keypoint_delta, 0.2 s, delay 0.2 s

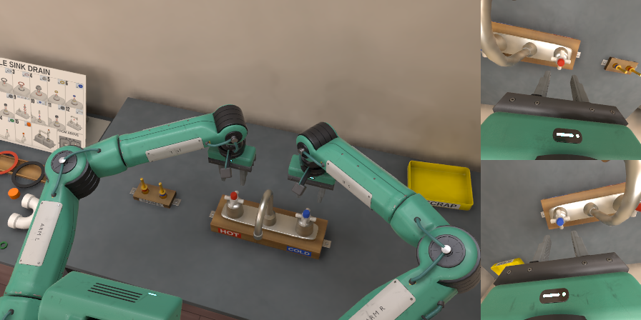R 144 1056 713, 0 100 0, -95 0 30, 42. L -49 1062 775, 0 100 0, -95 0 30, 41. Base. Camera 1260, -2 79 62, 100 3 0

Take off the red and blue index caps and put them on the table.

R491499467500501498501501501 L494499472499500500498501497 B524484513
